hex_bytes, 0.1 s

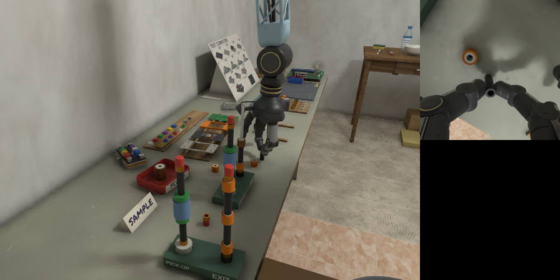R 165 451 886, -4 100 7, -26 -8 96, 8, tips 0 -16 175, 30 95 176, 0 15 178, -30 94 176. Camera 499, 0 43 90, 100 0 0

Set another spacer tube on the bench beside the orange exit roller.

800800800800800800F1680080080080080080080081B800800800800
